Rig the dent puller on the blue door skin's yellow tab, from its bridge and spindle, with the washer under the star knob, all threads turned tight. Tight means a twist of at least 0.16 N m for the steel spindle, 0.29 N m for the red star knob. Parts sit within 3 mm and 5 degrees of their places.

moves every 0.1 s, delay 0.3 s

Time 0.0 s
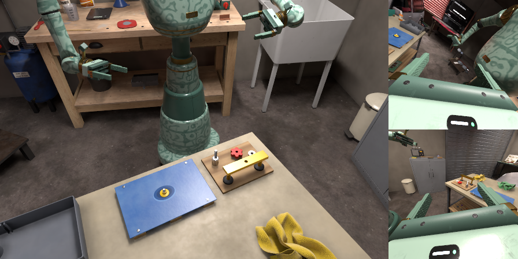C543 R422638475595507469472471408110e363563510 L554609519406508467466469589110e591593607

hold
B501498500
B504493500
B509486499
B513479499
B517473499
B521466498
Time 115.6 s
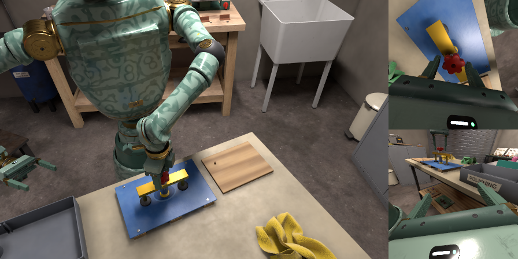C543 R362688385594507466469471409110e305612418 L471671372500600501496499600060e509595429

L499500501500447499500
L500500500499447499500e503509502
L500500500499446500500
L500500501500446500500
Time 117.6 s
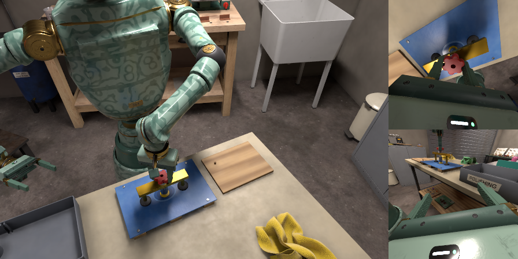C543 R362688385594507466469471409110e305612418 L471671372500600500408500539044e510598430

L501500500501553501500
L501500500501552501500
L501500500501552501500
L501500500501553501500
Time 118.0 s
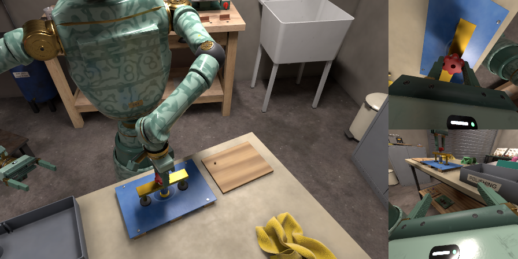C543 R362688385594507466469471409110e305612418 L471671372500600500462500592044e510595429

L501500500501554501500
L501500500501548501500
L501500500501539500500
L501500500501534500500
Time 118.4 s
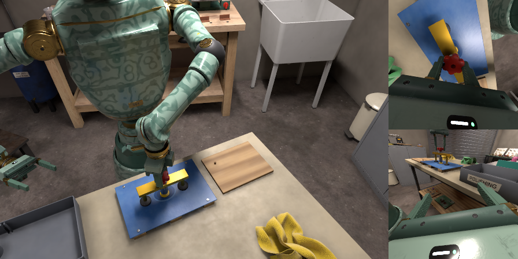C543 R362688385594507466469471409110e305612418 L471671372500600499544501590044e510593429

L501500500501533500500
L501500500501525500500
hold
hold
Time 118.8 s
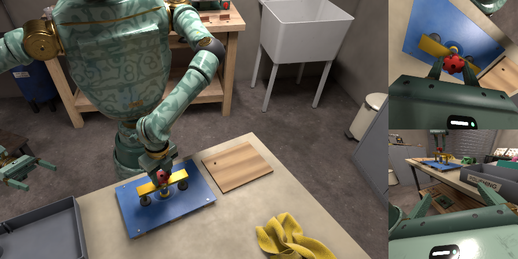C543 R362688385594507466469471409110e305612418 L471671372499600500578501563044e509592429

L501500500501502499522
hold
hold
hold
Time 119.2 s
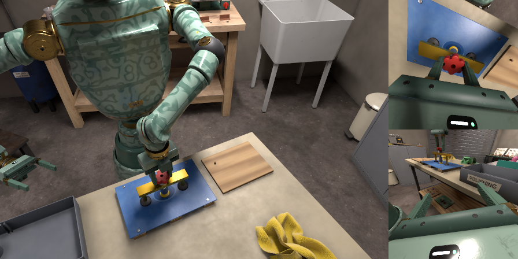C543 R362688385594507466469471409110e305612418 L471671372499600500583500555059e509592429

L500499501500500500500
L500500500500487500500
L500500500500467500500
L500500501500454500500
L500499501499451500500e505506502
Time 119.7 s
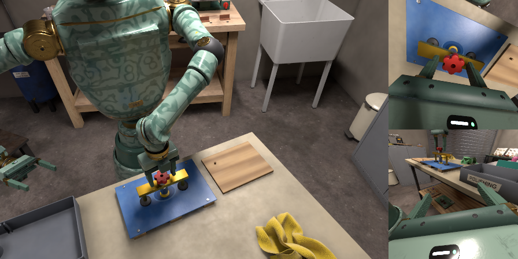C543 R362688385594507466469471409110e305612418 L471671372500600501580500560066e509592429

L500499501500450500500
L500500500500450500500
L500500500500450499500
L500500500500450499500
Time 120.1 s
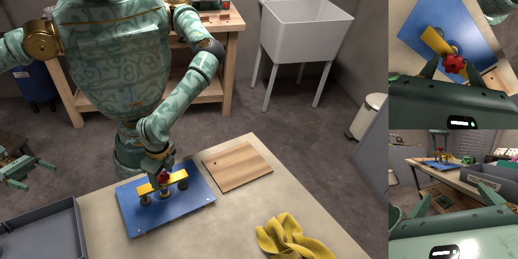C543 R362688385594507466469471409110e305612418 L471671372499600500532500595066e510594429

L500500501500450500500
L500500501500450500500
L500499500500451499500
L500499500500450499500
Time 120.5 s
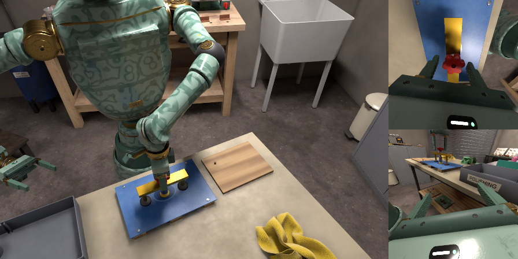C543 R362688385594507466469471409110e305612418 L471671372500600501460499592066e510596429

L499500501500463500500
L500500501500482500500
hold
hold
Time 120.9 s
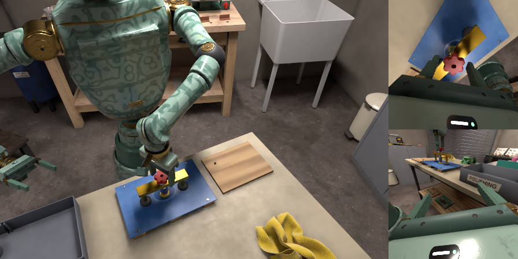C543 R362688385594507466469471409110e305612418 L471671372500600501410499543066e510598430

L500498500
L500489500499501500500
L500481501498500501500
L503478502493500503500
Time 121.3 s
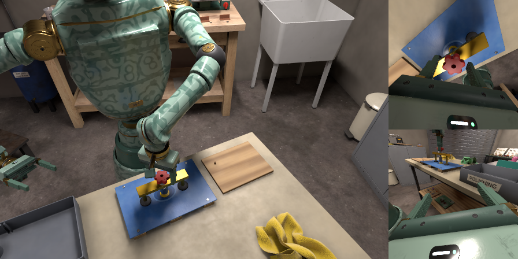C543 R362688385594507466469471409110e305612418 L471671372500600501406499535066e510597430

L505480503488500505500e533496515
L508482504484500506500
L509485505483500507500
L509487506483500507500
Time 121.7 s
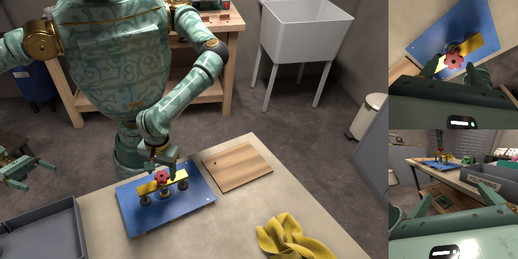C543 R362688385594507466469471409110e305612418 L472664372497600493407500535066e519594433

L509489507483500507500
L510489507483500507500
L512490508484500507500
L512490508484500506500
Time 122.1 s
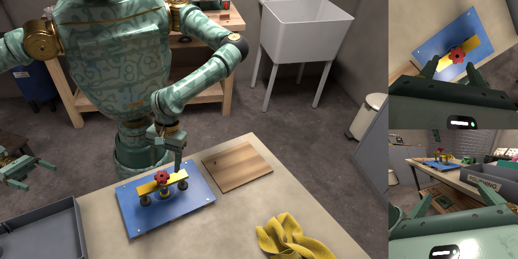C543 R362688385594507466469471409110e305612418 L476657374488594469406500535066e534595444

L511491508485500506500
L509493507489501505500
L507495505493501503500
L504497502496500501500
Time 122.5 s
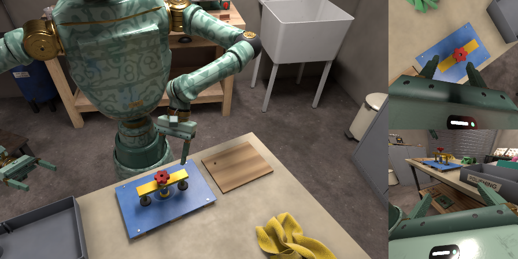C543 R362688385594507466469471409110e305612418 L481653377481583447406500535066e545600457

L501499501
hold
hold
hold
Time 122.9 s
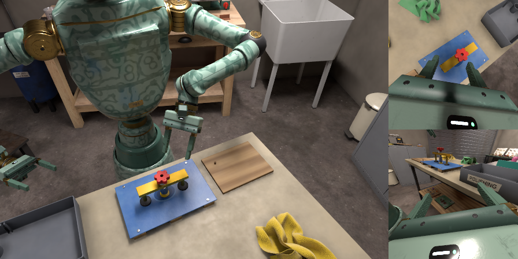C543 R362688385594507466469471409110e305612418 L483651379477576440407500536066e548602462

hold
hold
hold
hold
